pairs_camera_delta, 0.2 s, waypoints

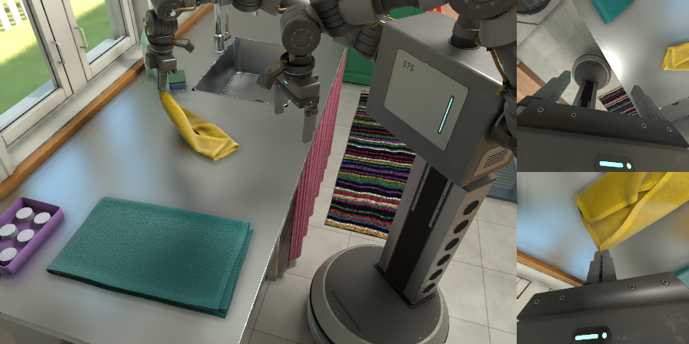R -303 -267 1280, -15 74 65, 56 61 -56, 2. L 76 -110 898, 0 74 67, -46 -60 65, 110. Camera 821, 1 -74 -67

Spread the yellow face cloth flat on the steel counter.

R: position x=+9 y=-14 z=+27 rotation rx=-0.2 ry=+0.1 rz=+0.0 grip=-2 | L: position x=-1 y=-1 z=+1 rotation rx=-0.1 ry=+0.0 rz=+0.0
